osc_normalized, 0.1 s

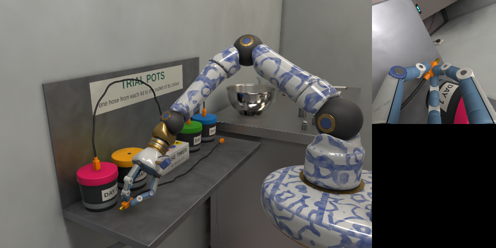R 522 294 50, 11 74 -67, 84 30 46, 8, tips 0 -15 146, 5 3 142, -12 8 145. Base. Camera 1 855 484, 49 -82 -29, -86 -51 -2

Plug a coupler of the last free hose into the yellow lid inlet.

[0.010, -0.026, 0.092, -0.078, -0.133, 0.062, 1.00, 0.000, 0.000, 0.000, -0.003, -0.005, -0.008, 0.000, 0.000, 0.000, 0.000, 0.000, 0.000]
